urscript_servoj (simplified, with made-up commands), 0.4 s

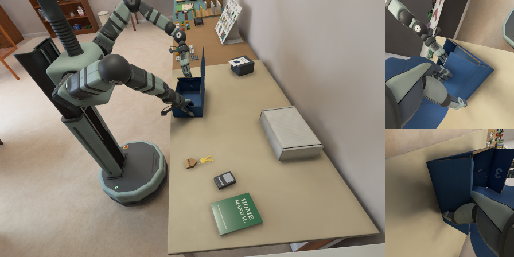R joints 122 22 29 110 9 14 -107, 539 -115 803, 53 -27 -81, 17 96 -21, 4, tips 12 39 103, 17 56 104, 4 55 104, -11 54 102. L joints 135 20 9 93 -24 -36 -96, 535 144 898, 26 -4 -97, 13 99 0, 61, tips 13 0 104, 18 -72 105, 3 -76 105, -10 -77 102. Torso joints 640. Base. Camera 549 -844 1462, -2 69 -72, 99 -7 -9
right: servoj([2.1321, 0.3846, 0.5148, 1.9227, 0.1572, 0.2418, -1.8593])
right: rq_move(243)
right: set_thumb([0.012, 0.039, 0.103])
right: set_index([0.017, 0.056, 0.104])
right: set_middle([0.004, 0.055, 0.104])
right: set_ring([-0.011, 0.054, 0.102])
left: servoj([2.3500, 0.3524, 0.1581, 1.6309, -0.4179, -0.6355, -1.6767])
left: rq_move(62)
left: set_thumb([0.013, 0.000, 0.104])
left: set_index([0.018, -0.072, 0.105])
left: set_middle([0.003, -0.076, 0.105])
left: set_ring([-0.010, -0.077, 0.102])
set_torso([0.640])
set_base([0.000, 0.000, 0.0000])

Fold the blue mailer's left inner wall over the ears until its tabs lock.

right: servoj([2.1274, 0.3829, 0.5154, 1.9192, 0.1548, 0.2393, -1.8601])
right: rq_move(255)
right: set_thumb([0.014, 0.068, 0.085])
right: set_index([0.017, 0.039, 0.098])
right: set_middle([0.003, 0.049, 0.101])
right: set_ring([-0.011, 0.051, 0.101])
left: servoj([2.2873, 0.3057, 0.1668, 1.7052, -0.4378, -0.3877, -1.7808])
left: rq_move(64)
left: set_thumb([0.013, -0.003, 0.104])
left: set_index([0.018, -0.078, 0.106])
left: set_middle([0.003, -0.075, 0.105])
left: set_ring([-0.010, -0.076, 0.102])
set_base([0.000, 0.000, -0.0003])
